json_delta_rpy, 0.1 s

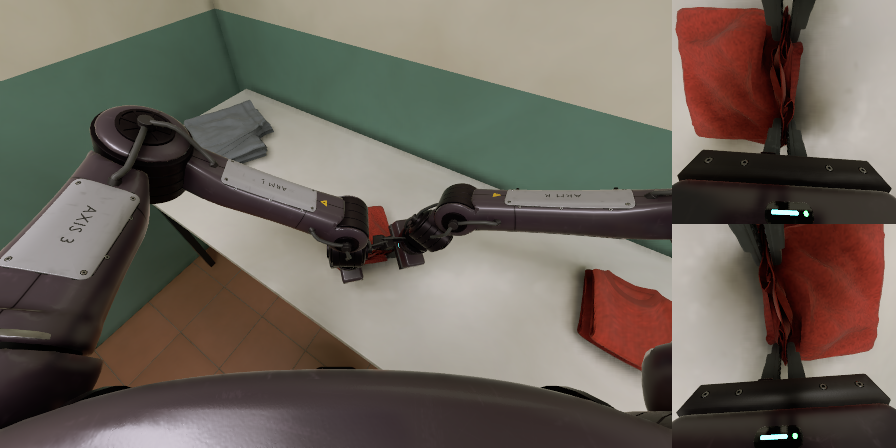R 470 -151 20, 29 19 -94, 93 19 32, 8. L 438 -36 21, 33 -6 -94, -93 -19 -32, 8. Base. Head 0 54. Camera 127 -2 637, 58 0 -81, 0 -100 0

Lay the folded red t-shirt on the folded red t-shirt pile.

{"right": {"position": {"x": 0.5, "y": -0.2, "z": 4.6}, "rotation": {"roll": -0.3, "pitch": 0.5, "yaw": 0.0}, "grip": 0.06}, "left": {"position": {"x": 1.2, "y": 0.2, "z": 4.8}, "rotation": {"roll": 0.0, "pitch": 0.5, "yaw": 0.4}, "grip": 0.06}}
